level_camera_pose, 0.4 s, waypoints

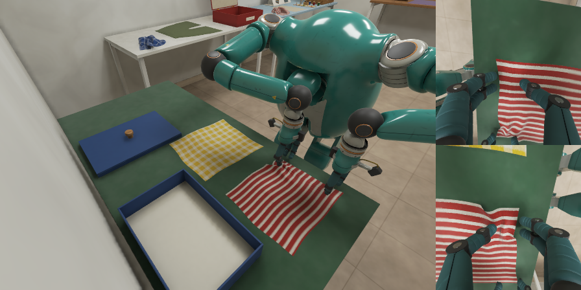R 222 544 548, 1 100 -1, 70 0 72, 38, tips 0 -29 146, 12 27 147, -12 27 147. L 341 543 425, -1 100 0, -70 0 -71, 38, tips 0 28 146, 12 -27 146, -12 -27 147. Base. Camera 1375, -1 66 75, 100 2 0
R555636387501600499570500572038t500500500i500500500m500500500 L585636356499600500430500429038t500500500i500500500m500500500 B500500500

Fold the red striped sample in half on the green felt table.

R555640387501600500570500571038i500501500m500501500 L585640356499600501430500429037
